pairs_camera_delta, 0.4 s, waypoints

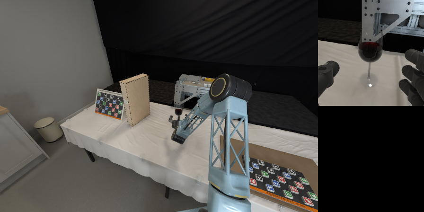R 183 111 1058, 16 -39 91, 99 9 -14, 110, tips 0 -68 176, 30 66 178, 0 66 178, -30 65 178. Base. Head -8 33. Camera 1588, 0 -84 -55

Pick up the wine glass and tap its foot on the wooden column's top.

position x=+13 y=-37 z=+80 grip=-1 thumb thumb_x=+0 thumb_y=+1 thumb_z=+0 index index_x=+0 index_y=+0 index_z=+0 middle middle_x=+0 middle_y=+0 middle_z=+0 ring ring_x=+0 ring_y=-1 ring_z=+0 | base forward=+0 left=+0 turn_left=+0.0 | head pan=+0.1 tilt=+0.0
